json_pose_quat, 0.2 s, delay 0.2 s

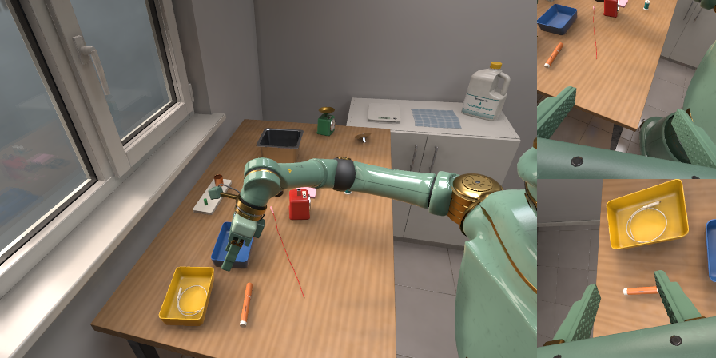R 674 -226 1032, 45 19 -87, -7 -97 -25, 63. L 424 116 1113, -9 -82 -57, -99 15 -6, 110. Camera 594 315 1625, -4 -81 -58, -99 9 -6
{"right": {"position": [0.674, -0.226, 1.032], "rotation": [0.114, -0.965, 0.064, -0.225], "gripper": 0.063}, "left": {"position": [0.424, 0.116, 1.113], "rotation": [0.334, 0.566, -0.682, 0.321], "gripper": 0.110}}

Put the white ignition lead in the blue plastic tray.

{"right": {"position": [0.754, -0.221, 0.969], "rotation": [0.021, -0.947, 0.093, -0.308], "gripper": 0.057}, "left": {"position": [0.424, 0.116, 1.114], "rotation": [0.335, 0.566, -0.682, 0.321]}}
